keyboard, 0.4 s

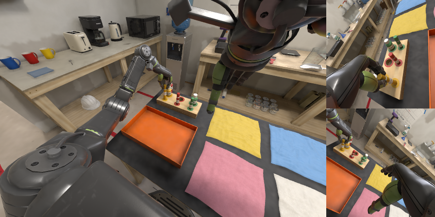R 138 177 227, 0 100 0, 49 0 87, 96, tips 15 -12 123, 21 106 124, 4 106 125, -13 107 122, -28 104 102. L 12 375 565, 2 100 0, -98 2 -19, 10, tips 15 -33 125, 24 -58 125, 6 -58 127, -10 -43 56, -22 -42 50. Base. Head 30 45. Camera 520, 0 71 71, 100 0 0

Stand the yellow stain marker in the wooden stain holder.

L> f13 x10
